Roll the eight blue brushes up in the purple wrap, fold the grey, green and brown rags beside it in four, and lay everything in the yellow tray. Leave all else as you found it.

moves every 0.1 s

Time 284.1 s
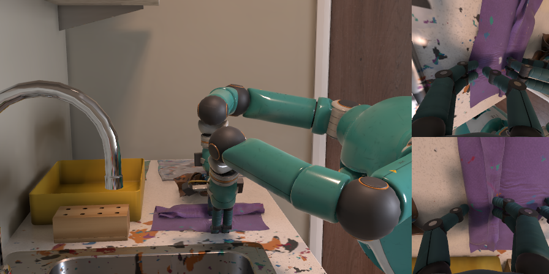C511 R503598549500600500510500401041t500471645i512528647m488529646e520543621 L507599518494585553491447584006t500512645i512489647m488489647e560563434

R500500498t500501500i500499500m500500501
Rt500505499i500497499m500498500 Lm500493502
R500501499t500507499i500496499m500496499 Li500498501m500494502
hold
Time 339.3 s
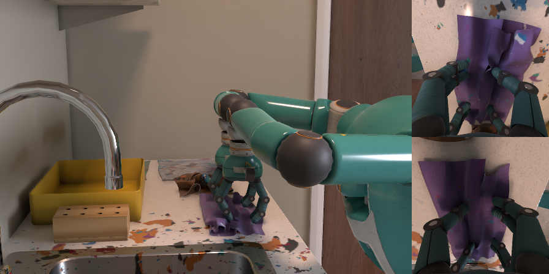C511 R515599558500600500599500511041t500470646i512528646m488528646e521548632 L520600529500600500401500489041t500529645i512472646m488472646e541550458

R500497500 L500498500t500499500i500501500
R501493500t500501499 L500494500t500496500i500504500m500503500
R500490500501501499500 L500491500t500492498i500507499m500506499
R501491500t500505499i500496500m500496500 L501490500t500489497i500509498m500509498
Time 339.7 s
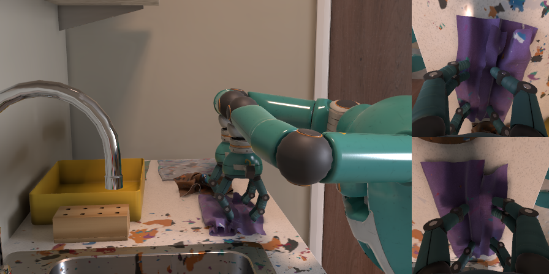C511 R515596558500600500599500510040t500471645i512528646m488528646e521547632 L520598529500600500401500489034t500526644i512475646m488474646e541549458

R504494500t500505500 L503493500t500489497i500509498m500509498
R506497501i500496500m500495500 L504497500t500502502i500500501m500500501
R504499501t500500501i500499500m500499500 L503500500500500499500t500503502i500499501m500498501
Rt500504499i500496499m500496499 Lt500505503i500497502m500497502
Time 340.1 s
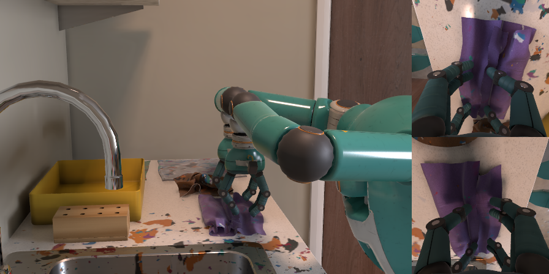C511 R517594559501600500599499510031t500476645i512524646m488524646e521546632 L522596529500600500401500489025t500521644i512480646m488479645e541548458

Rt500501500i500501500m500500501 Li500498501m500499501
Rt500505499i500497500m500497500
R500501500t500500501i500501500m500501500 L500501500
R500502500i500499501m500499500 L500502500
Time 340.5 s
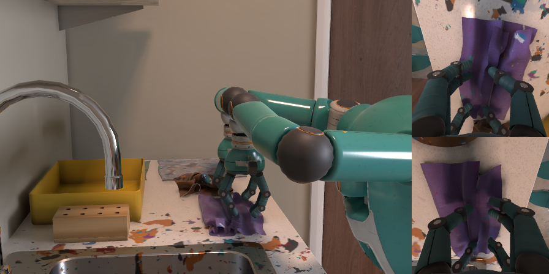C511 R517594559501600501599499510027t500478645i512523646m488522646e521546632 L522596529500600500401500489028t500523646i512478647m488478646e541548458

R500503500 L500503500
R500503500t500499500 L500503500
R500503500i500499500 L500503500
R500503500 L500502500
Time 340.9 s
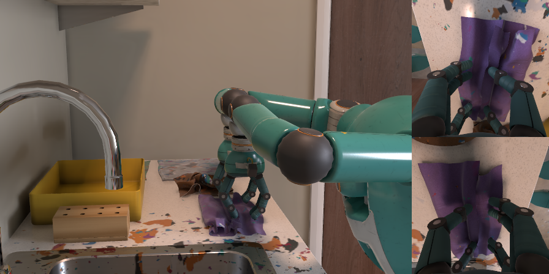C511 R517596559501600501599499510028t500477646i512522647m488522647e521547632 L522597529500600500401500489028t500523646i512478647m488478646e541548458

L500501500
hold
hold
R502502500 L501502500
R504504500 L502504501
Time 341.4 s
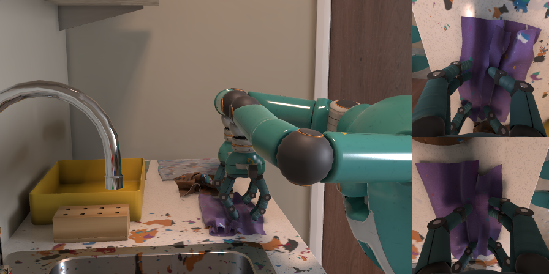C511 R518597559501600501599499510028t500477646i512522647m488522647e521547632 L522598529500600500401500489028t500523646i512478647m488478646e541549458

R504504501500499501500 L502505501
R504504501 L502504500
R502503501499500500500
L500501500
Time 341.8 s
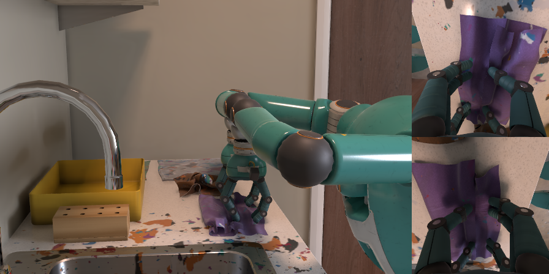C511 R519598559500600500599500511028t500477646i512522647m488522647e521548633 L523599530500600500401500489028t500523646i512478647m488478646e541550458

R500500500
hold
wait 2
R500501500 L500501500
R500502500 L500502500
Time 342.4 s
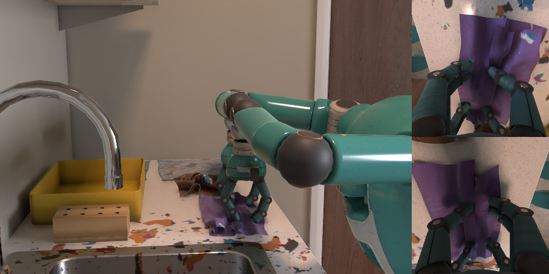C511 R519598559500600500599500511028t500477646i512522647m488522647e521548633 L522600530500600500401500489028t500523646i512478647m488478646e541550458

R500503500 L500503500
R500503500
L501503500500500500500
Rt500499500
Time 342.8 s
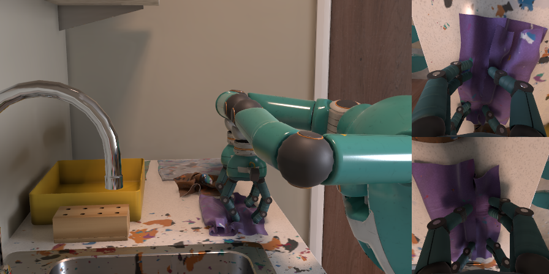C511 R519599559500600500599500511027t500478645i512522647m488522647e521548633 L523600530499600500401499489028t500523646i512478646m488478646e541550458

hold
L500503500
hold
Rt500499501
Rt500496501i500502500m500503500 Lt500503500i500497500m500498500
R499502500i500503500 L499503500i500496500
R498503500t500493501i500504500m500504500 L498502500t500506500i500494500m500496500
R497503500t500493501m500503500 L498502500t500506501i500494501m500495501
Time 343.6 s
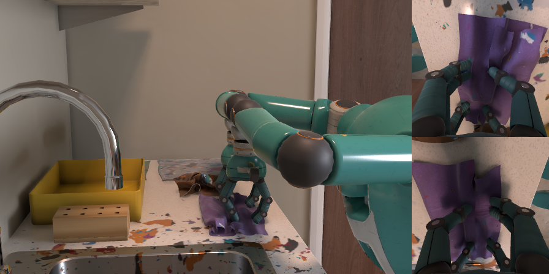C511 R519599559500600500599501511031t500476645i512524647m488524647e521548633 L522600530500600500401500489032t500525645i512476646m488476646e541550458

R497502500t500492501i500504500m500503500 L497503499t500508501i500493501m500494501
R497502500t500491501i500505500m500503500 L497503499t500507500i500493500m500494500
R496503500t500491501i500505500m500504500 L497503499t500508500i500492500m500492500
R496503500t500491500i500505500m500504500 L497502499i500493501
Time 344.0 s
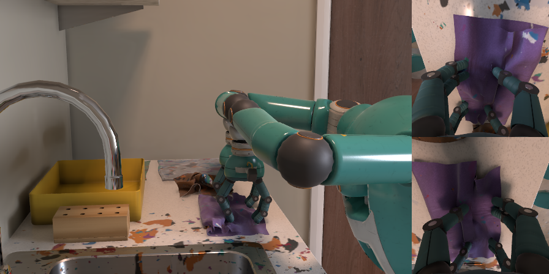C511 R518599559500600499599500511041t500470645i512528647m488528647e521549633 L521600530500600500401500489045t500532645i512470646m488471646e541550458

R497502500t500490500i500506500m500505500 L497502500t500507500i500492501m500492501
R497502500t500491500i500506500m500504500 L498503500m500493501
R497502500t500492500i500507500m500506500 L498503499t500506500i500492500m500492500
R497503500i500506500m500506500 L498503499t500500501
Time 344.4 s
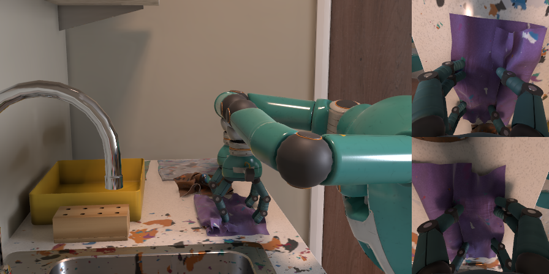C511 R516599559500600500599500511056t500460645i512534646m488533647e521549632 L520600529500600500401500489057t500539645i512464646m488465646e541550458

R497502500t500495500i500507500m500507500 L498502500t500500501i500492500m500492500
R497502500t500497500i500506500m500506500 L498502500t500499500i500494501
R497503500t500496500i500507500m500507500 L498503500t500502499i500494500m500493500
R497503500m500506500 L498503499
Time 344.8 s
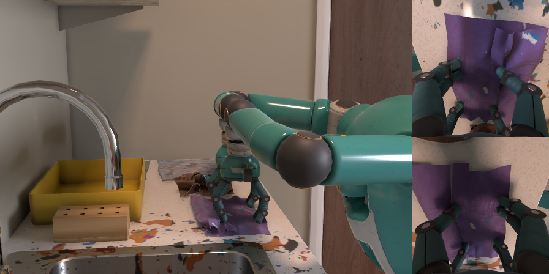C511 R515599559500600500599500511066t500457645i512540646m488539646e521549632 L519600529500600500401500489063t500538645i512459646m488459646e541550459

R497502500t500496500i500507500m500507500 L498503499t500505500i500494500m500494500
R497502500 L498502499t500505500i500495501
R497503499t500495501i500506500m500506500 L497502500t500507500i500494501m500494500
L497503500t500507500m500496501
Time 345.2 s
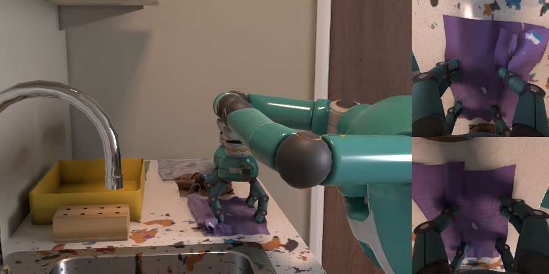C511 R514599558500600500599500511073t500454645i512545646m488545646e521549632 L518600529500600500401500489072t500543645i512455646m488453646e540550459

R498503500t500494500i500506500m500506500 Lt500508500i500494500
R497503500t500495500m500504500 L498503500m500501500
R496502500t500494500i500506500m500505500 L497503499i500494500m500499500
R497502500t500495500i500504501 L497503499t500501500
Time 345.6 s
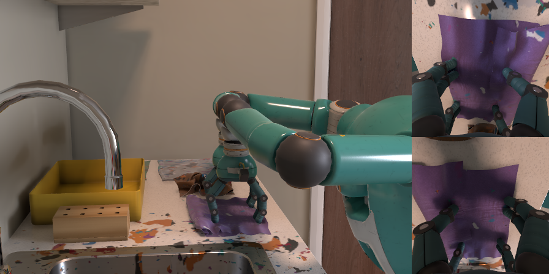C511 R513599558500600500599500511083t500451645i512550646m488550646e521549632 L517600529501600500401501489082t500550645i512450646m488451646e540550459

R497503500t500493500m500503500 L497502500t500502500i500495500m500498500
R496503500i500500501m500500501 L497503500
Rt500493500i500501500m500501500 L497503499t500505500i500495500m500497500
R497503500m500499500 L497503499
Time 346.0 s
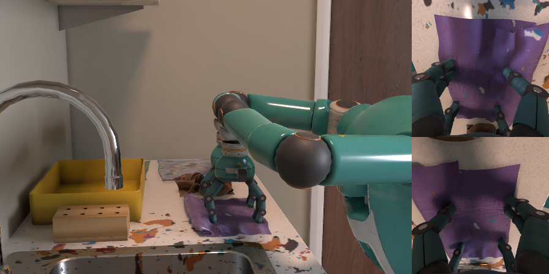C511 R512599558500600500599500511090t500446646i512553647m488552647e521549632 L516600529500600500401500489087t500551645i512446646m488448646e540550459

R496503500t500496500 L497503500t500505500m500498500
hold
Ri500499500 Li500499500m500499500
Rt500499499 Lt500504500m500499501
